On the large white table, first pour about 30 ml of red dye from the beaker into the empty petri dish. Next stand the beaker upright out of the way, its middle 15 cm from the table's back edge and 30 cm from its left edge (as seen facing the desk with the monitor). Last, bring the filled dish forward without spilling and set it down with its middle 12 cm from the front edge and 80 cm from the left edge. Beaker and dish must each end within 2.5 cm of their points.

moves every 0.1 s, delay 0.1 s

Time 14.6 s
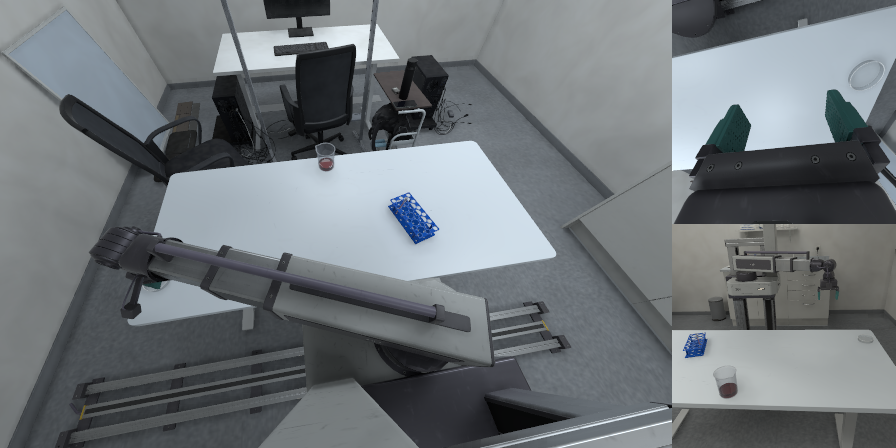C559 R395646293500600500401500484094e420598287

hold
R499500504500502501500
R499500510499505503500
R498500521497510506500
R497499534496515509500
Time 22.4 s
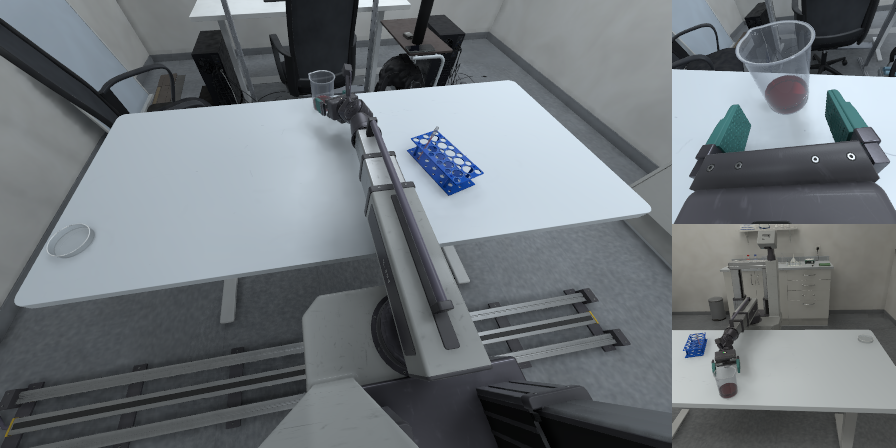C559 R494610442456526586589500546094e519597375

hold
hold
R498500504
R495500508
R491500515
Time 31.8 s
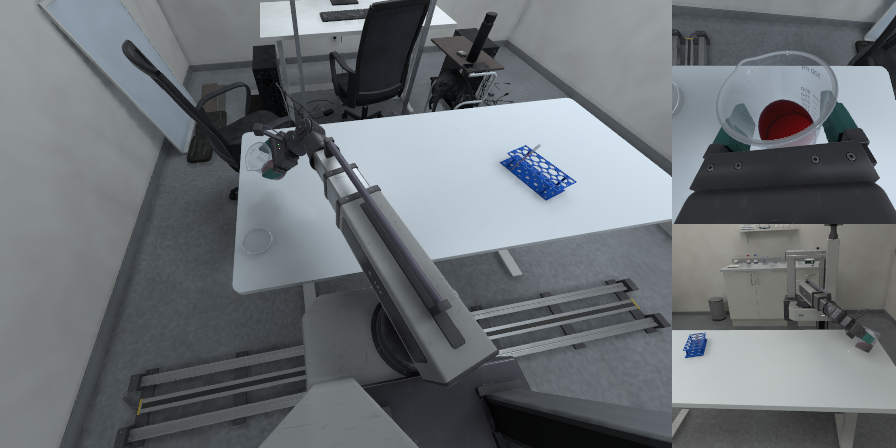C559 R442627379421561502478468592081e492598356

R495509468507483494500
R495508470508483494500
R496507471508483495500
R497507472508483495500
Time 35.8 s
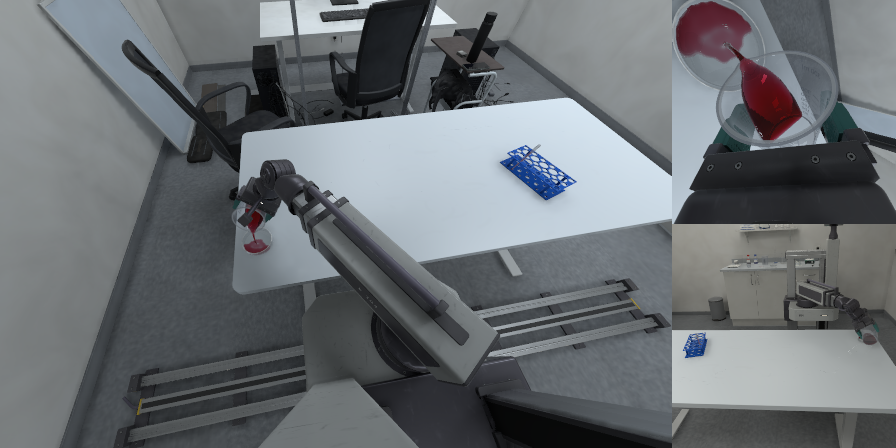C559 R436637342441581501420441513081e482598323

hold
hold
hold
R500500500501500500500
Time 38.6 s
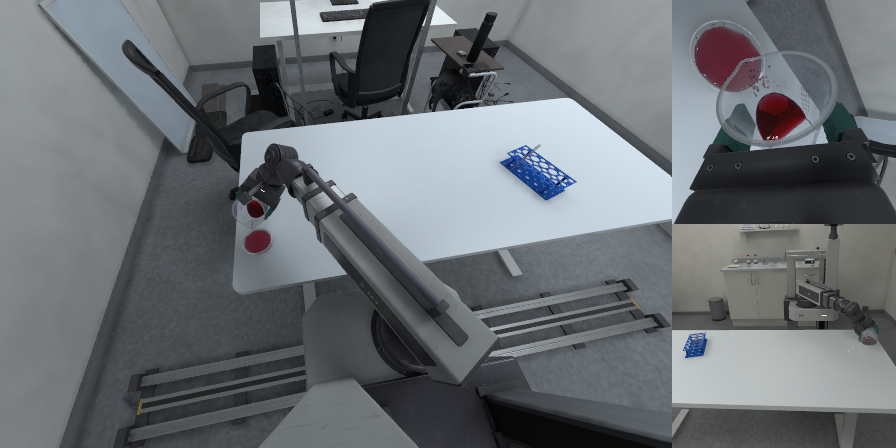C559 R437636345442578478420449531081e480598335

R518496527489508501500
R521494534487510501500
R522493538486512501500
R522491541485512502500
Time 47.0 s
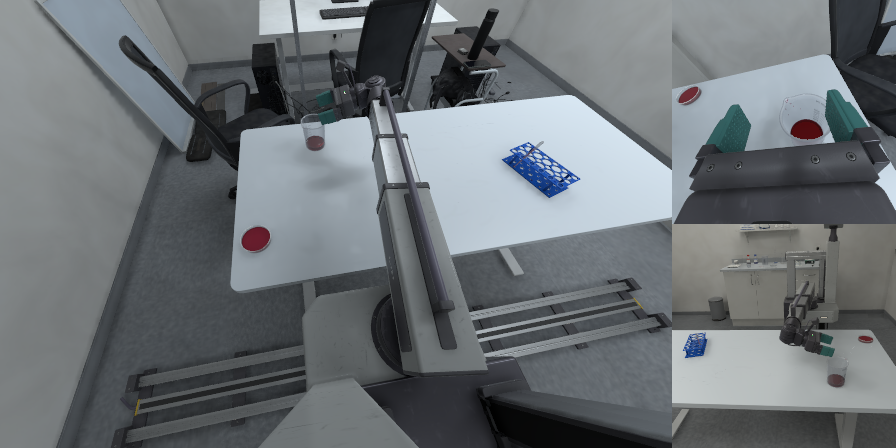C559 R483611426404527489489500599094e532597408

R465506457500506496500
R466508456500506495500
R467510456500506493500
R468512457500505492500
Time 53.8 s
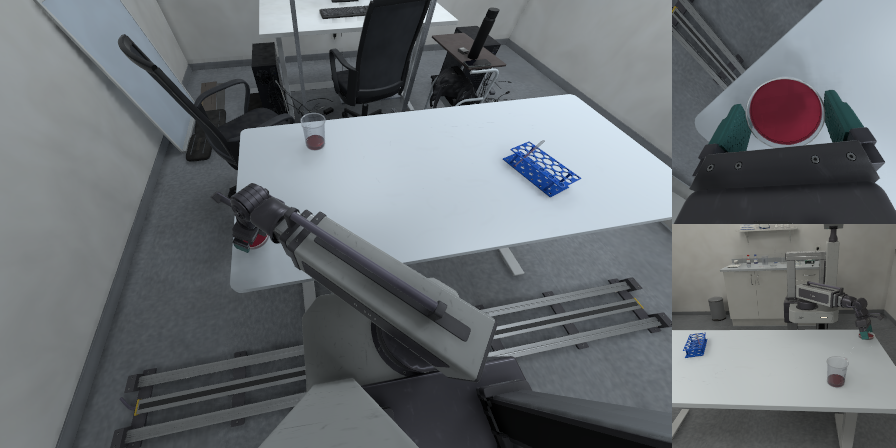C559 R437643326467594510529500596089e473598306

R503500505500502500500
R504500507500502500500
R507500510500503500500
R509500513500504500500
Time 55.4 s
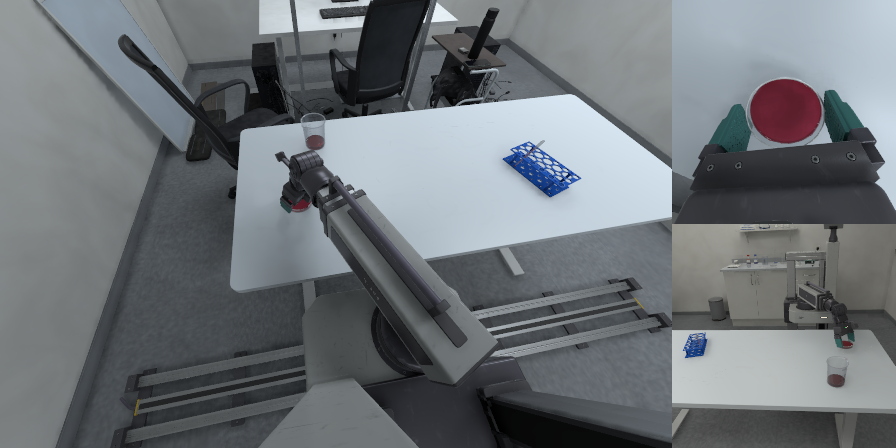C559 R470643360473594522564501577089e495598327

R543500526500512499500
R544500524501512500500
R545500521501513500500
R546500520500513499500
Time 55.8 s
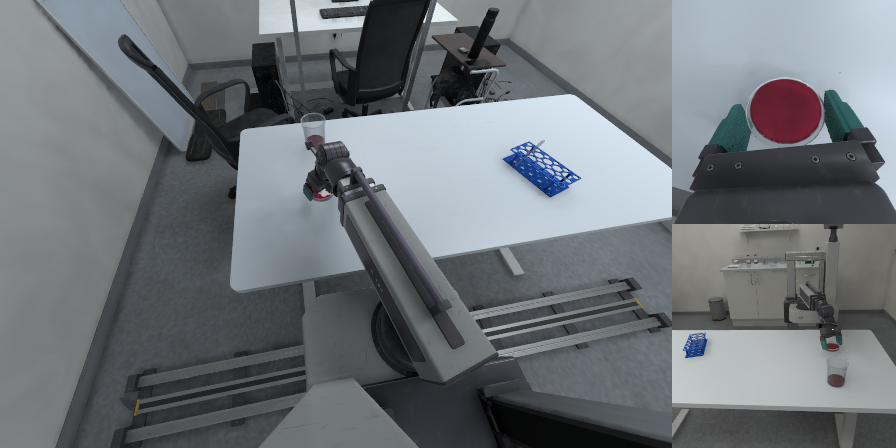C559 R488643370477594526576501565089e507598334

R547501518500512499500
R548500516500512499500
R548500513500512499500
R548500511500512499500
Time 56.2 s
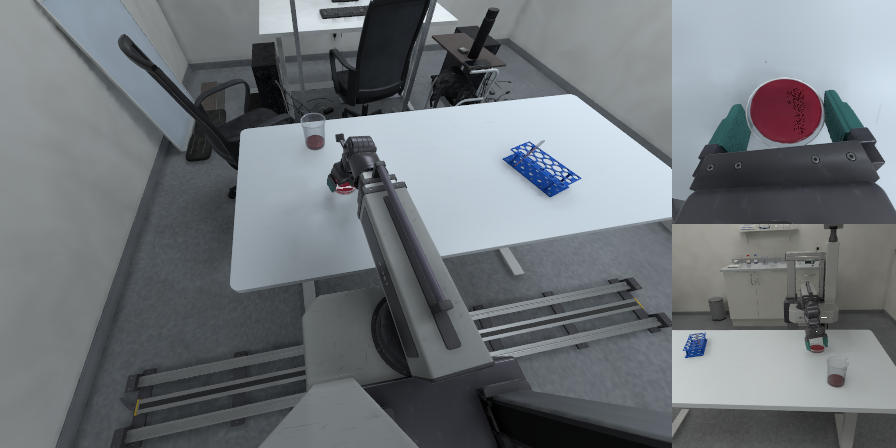C559 R508643378482594529586501551089e520598339

R548501509501512499500
R549500507501512499500
R549500505500512499500
R550500503500512499500
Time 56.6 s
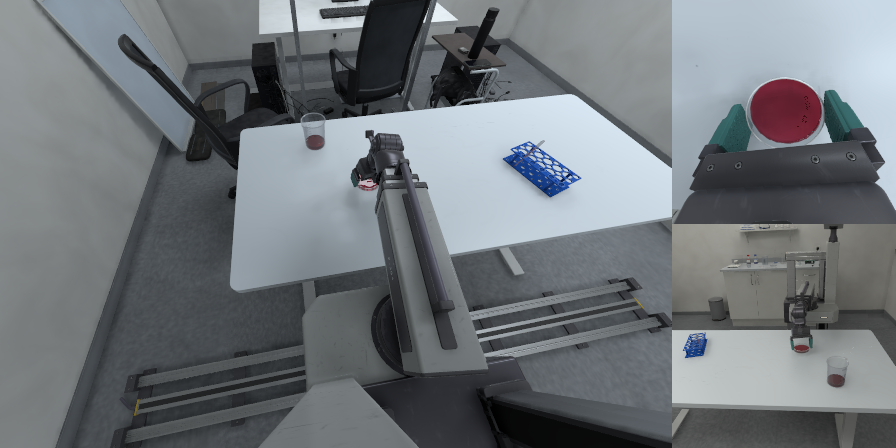C559 R528643381487594532594501535089e533598341

R550500501500512499500
R550500499500512500500
R550500496500512500500
R549500494500512499500
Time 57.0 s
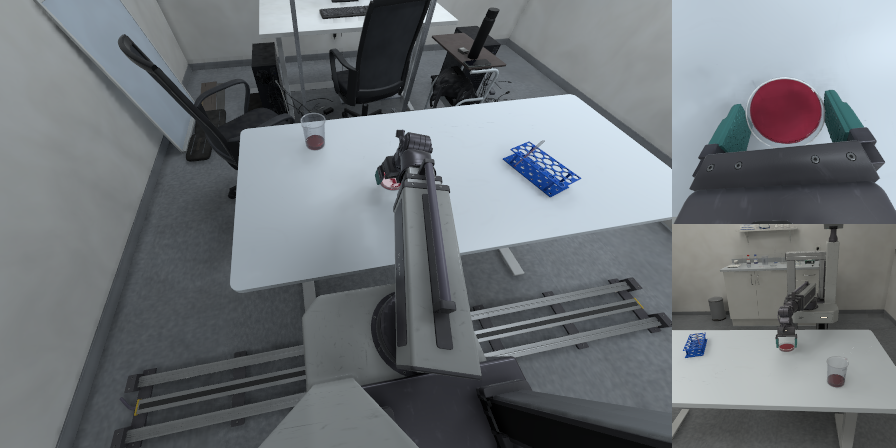C559 R549643382493594533598501519089e547598341

R549500492500512499500
R549500490500512499500
R549500488500512499500
R547500486500512499500
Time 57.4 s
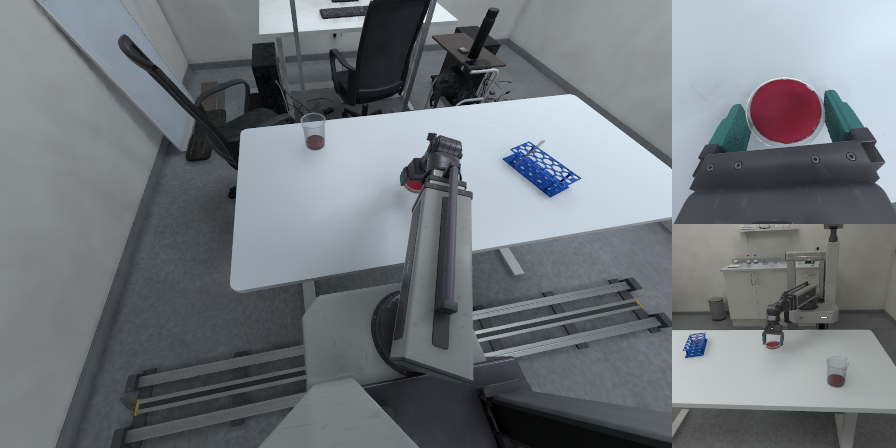C559 R570643378499594534600501502089e561598338

R547501484500512499500
R546501482500512499500
R544500481499512499500
R542500480499511499500
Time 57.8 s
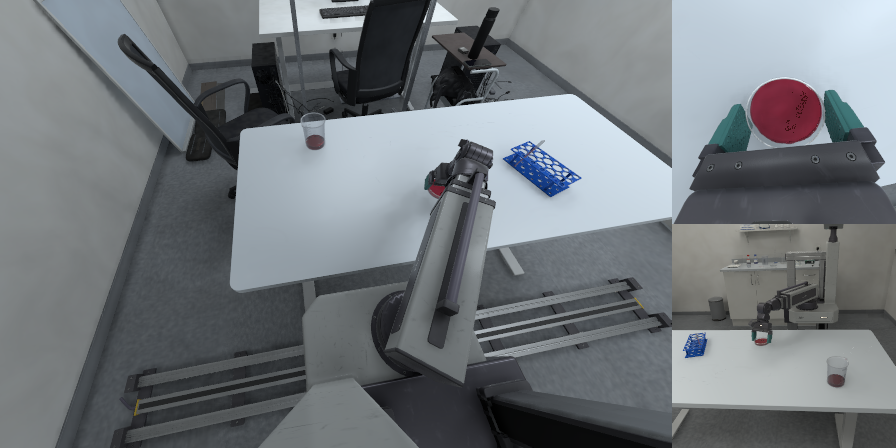C559 R590643371505594534599501484089e574598333

R539500479500510499500
R535500479500510500500
R532500480500509500500
R529500481499509499500
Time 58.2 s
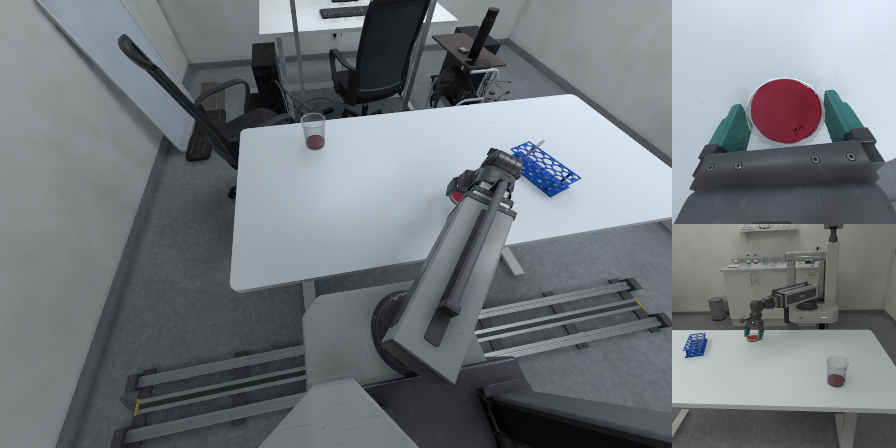C559 R606643363509594533595501470089e585598327

R524500483499508499500
R521500484500506499500
R517500486500505500500
R513500489500504500500
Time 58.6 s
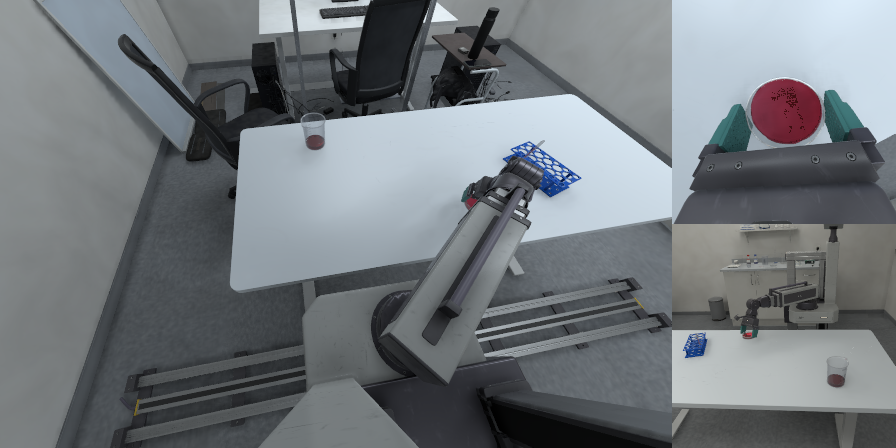C559 R616643355513594532592500461089e592598322

R510500492499503500500
R508500494499502499500
R505500496500502499500
R503500497
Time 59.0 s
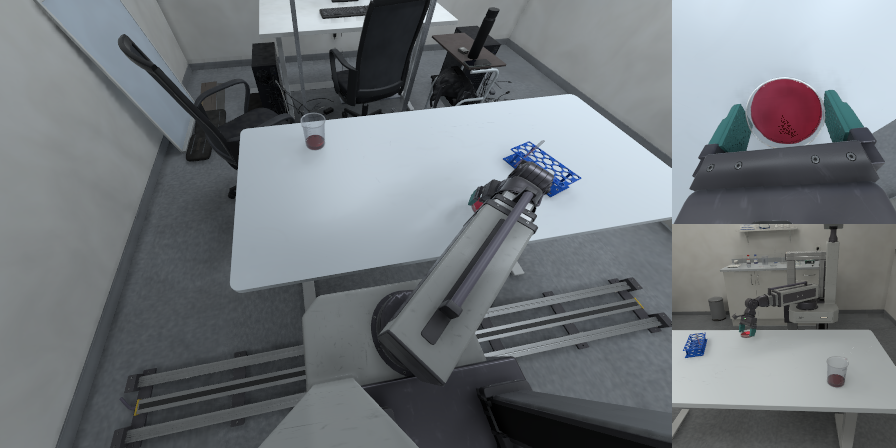C559 R620643352515594531590500457089e595598320

R502500498
hold
hold
hold
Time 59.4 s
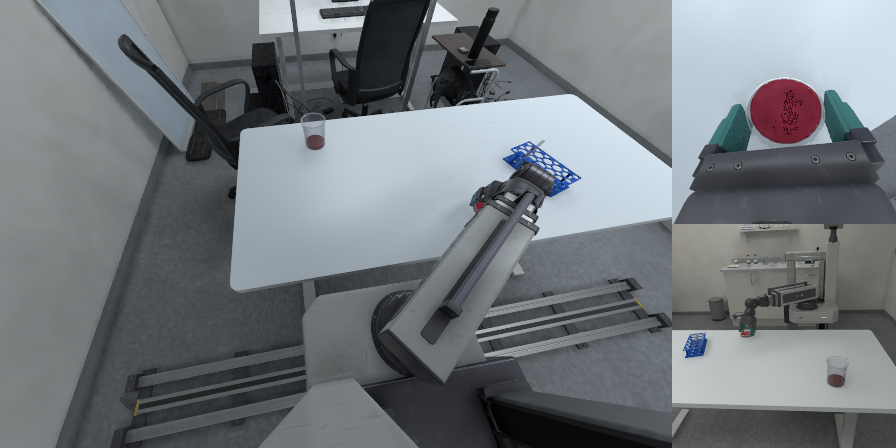C559 R621643352515594531590500456089e595598319

hold
hold
hold
hold
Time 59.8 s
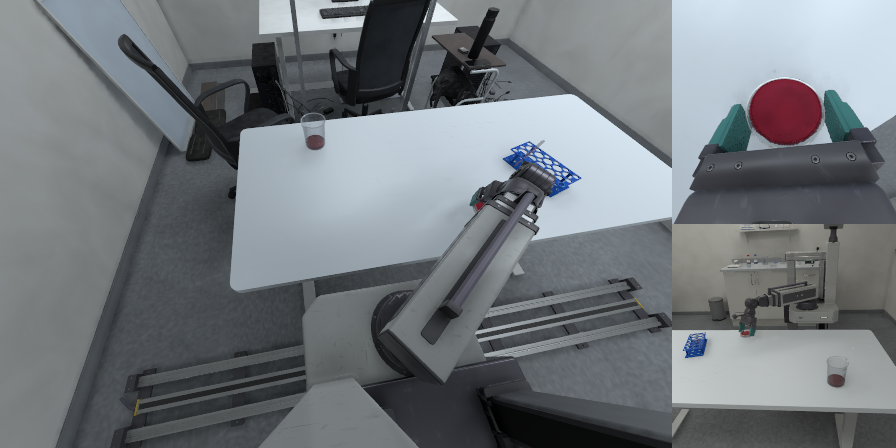C559 R620643352515594531590500456089e595598319

hold
hold
hold
hold
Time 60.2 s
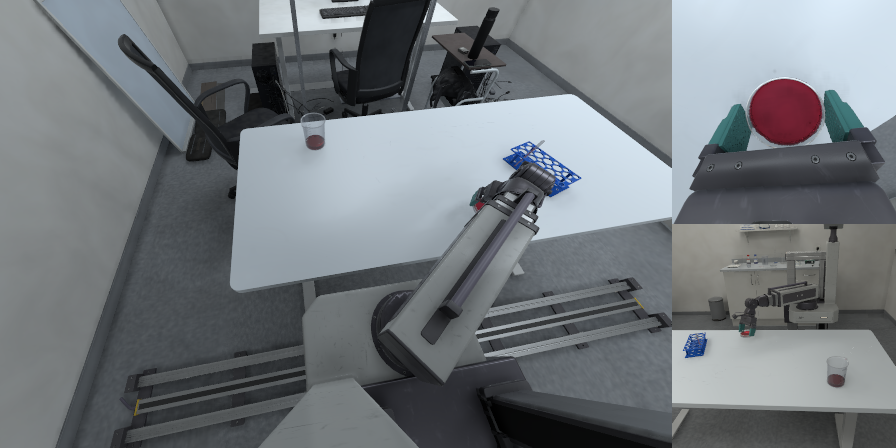C559 R620643352515594531590500456089e595598319

hold
hold
hold
hold
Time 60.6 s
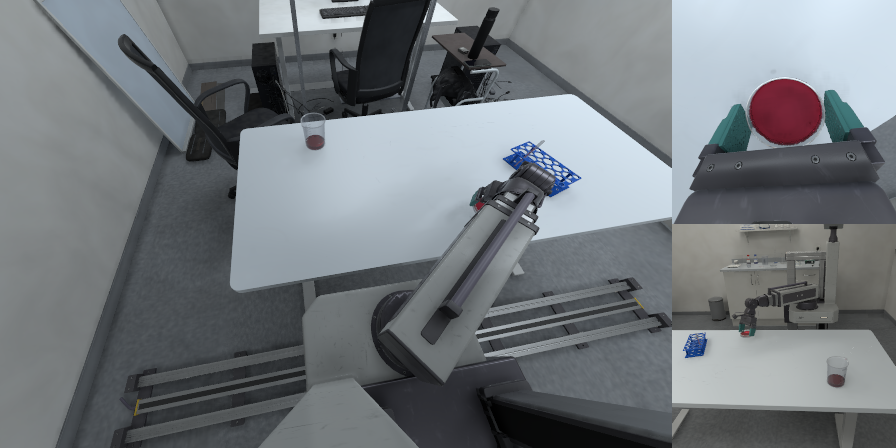C559 R620643352515594531590500456089e595598319

hold
hold
hold
hold
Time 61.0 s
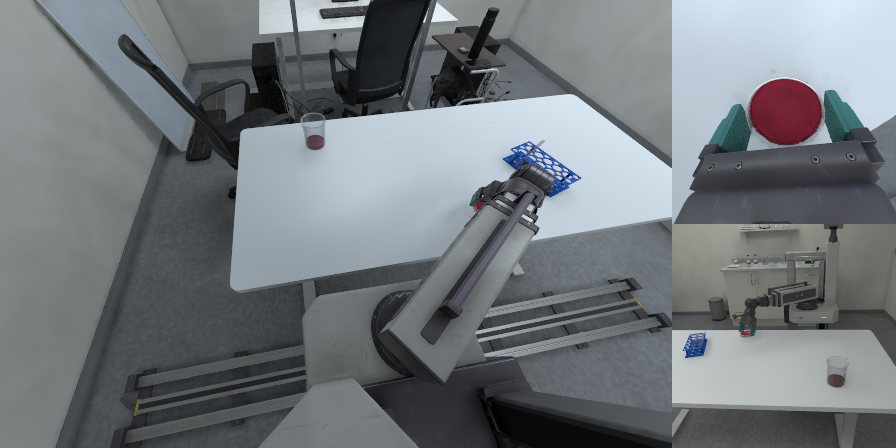C559 R620643352515594531590500456089e595598319

hold
hold
R500501500
R500505500e500505500
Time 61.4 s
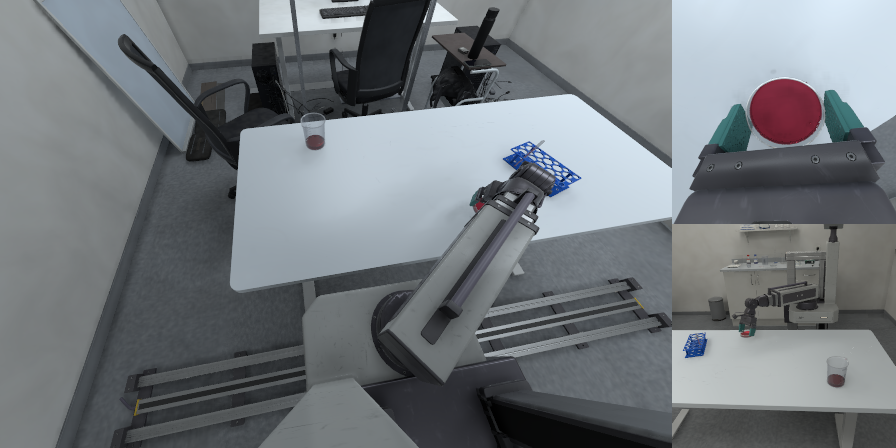C559 R620643352515594531590500456089e595598319

R500512500e500512500
R500516500e500516500
R500513500e500513500
R500506500
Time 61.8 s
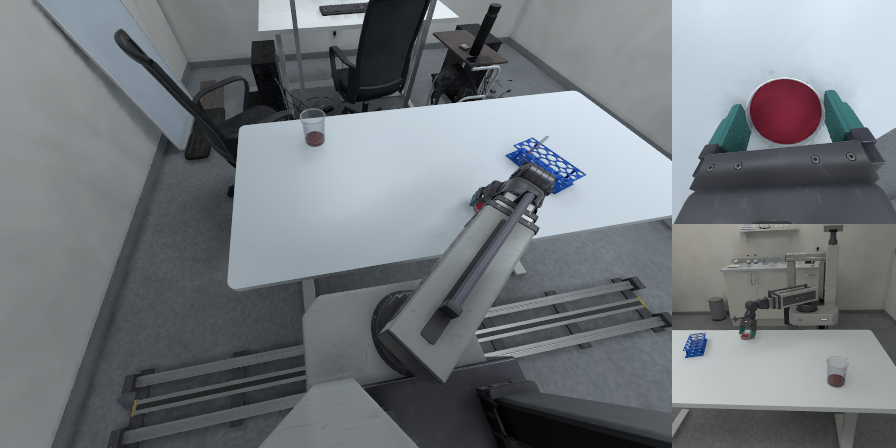C559 R620643352515594531590500456089e595597319

hold
hold
hold
R500500500500500500505
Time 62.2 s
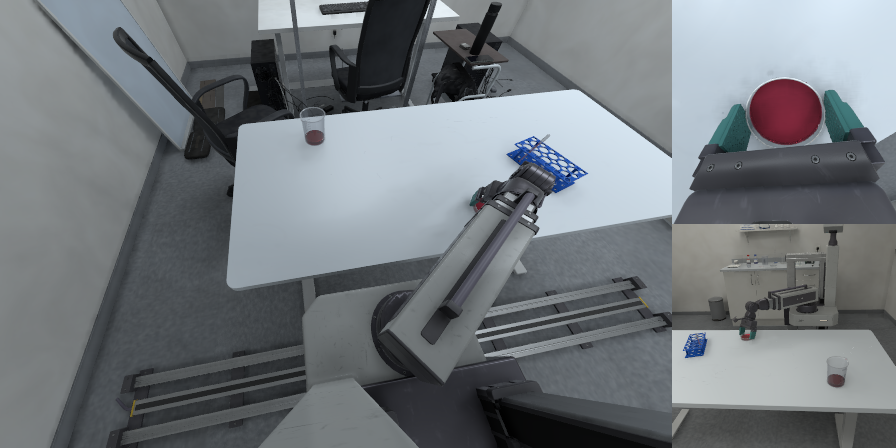C559 R620643352515594531590500456089e595598319

hold
hold
hold
hold
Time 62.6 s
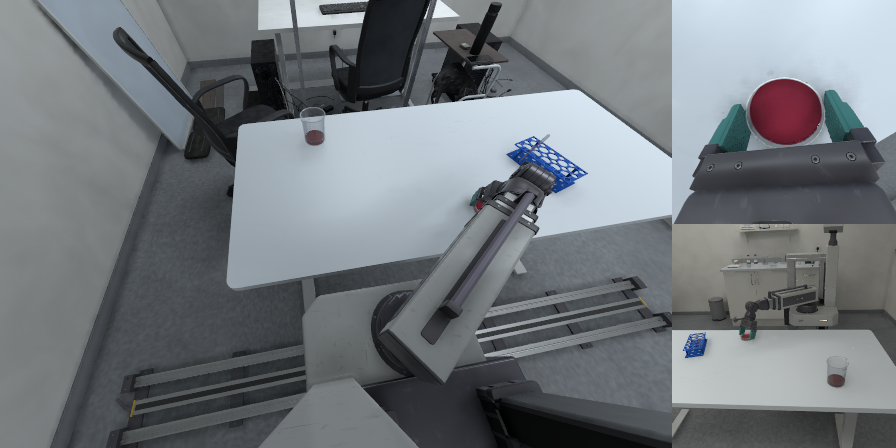C559 R620643352515594531590500456089e595598319

hold
hold
hold
hold
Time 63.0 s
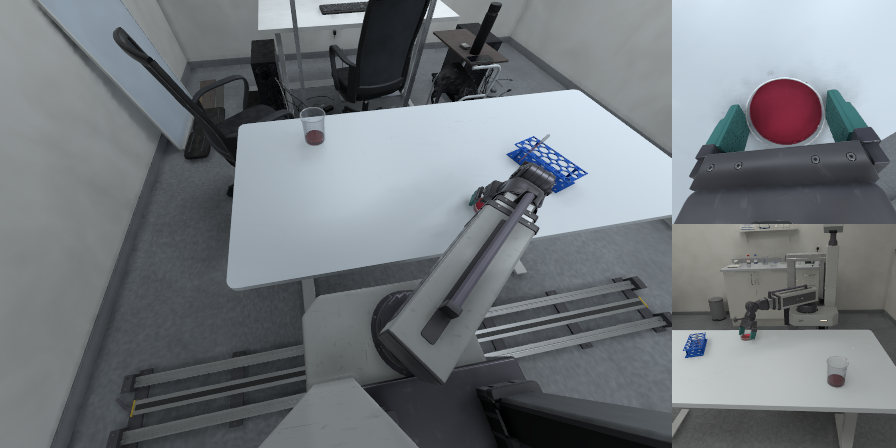C559 R620643352515594531590500456094e595598319

R500495500e500495500
R500487500e500487500
R500479500e500480500
R500473500e499477499
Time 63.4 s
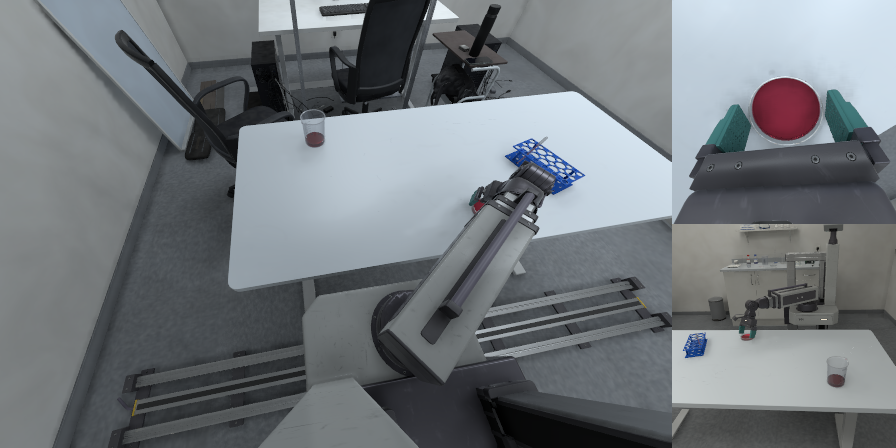C559 R620643352515594531590500456094e595599319

R500470500e499477498
R500471500e499477499
R500472500e500477500
R500472500e500477500
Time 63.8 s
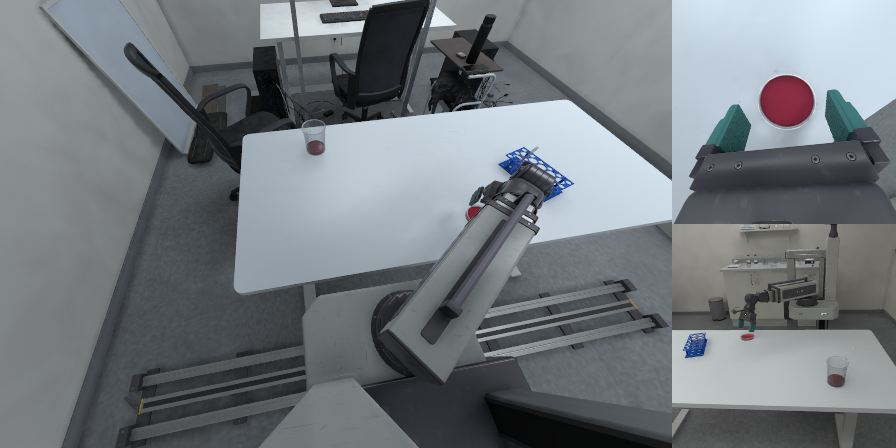C559 R621643352516593532590500456094e595599318

R500472500e500477500
R500475500e501477501
R500482500e502480503
R500491500499500501500e501490502
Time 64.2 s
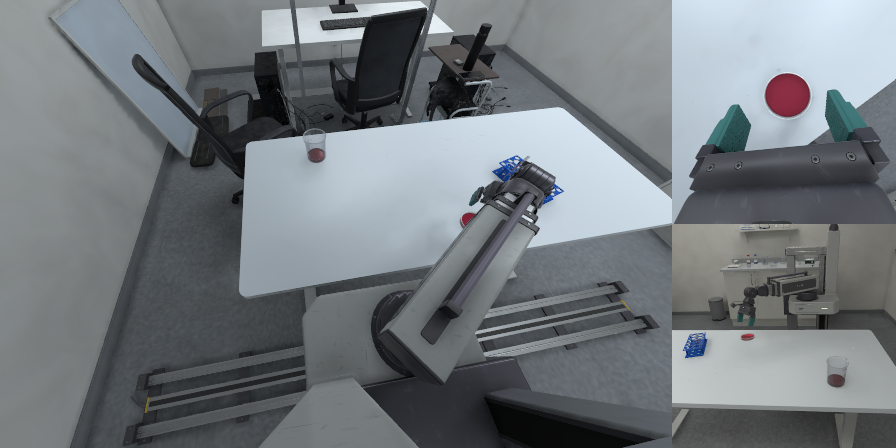C559 R620643352515594531590500456094e595599318

R500498500
hold
hold
hold
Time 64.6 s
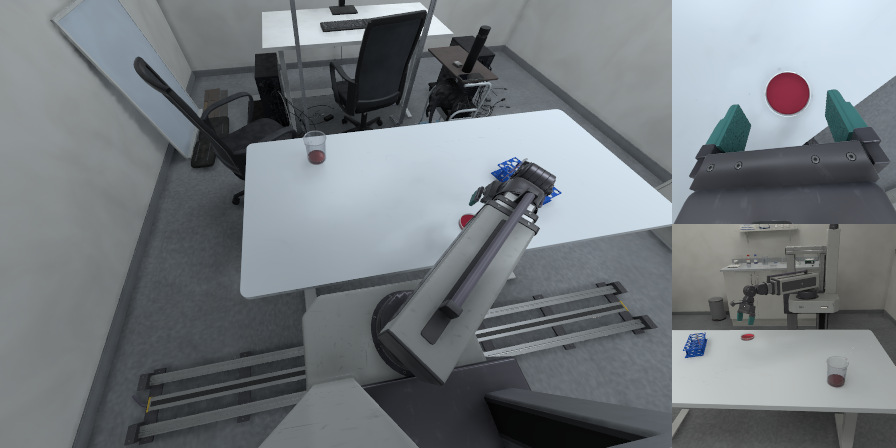C559 R620643352515594531590500456094e595598319

hold
hold
hold
hold
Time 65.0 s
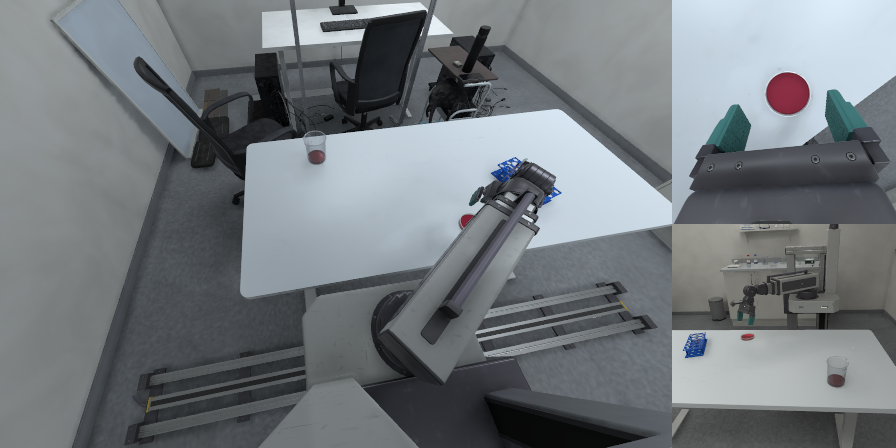C559 R620643352515594531590500456094e595598319

hold
hold
hold
hold
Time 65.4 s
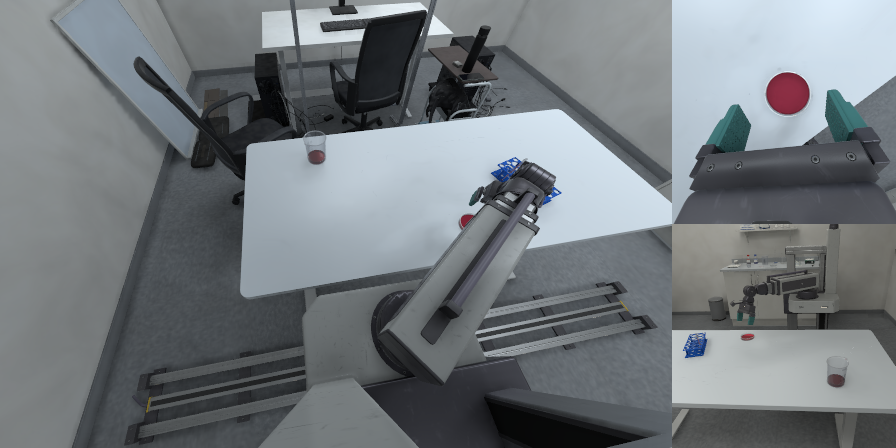C559 R620643352515594531590500456094e595598319

hold
hold
hold
hold
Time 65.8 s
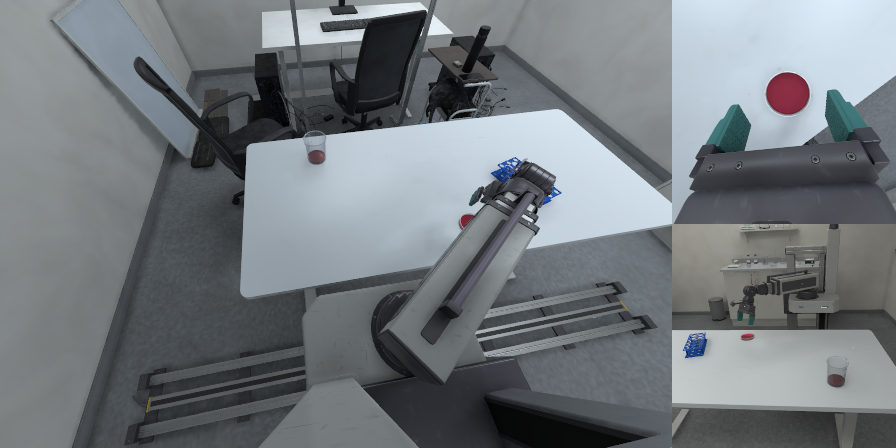C559 R620643352515594531590500456094e595598319

done
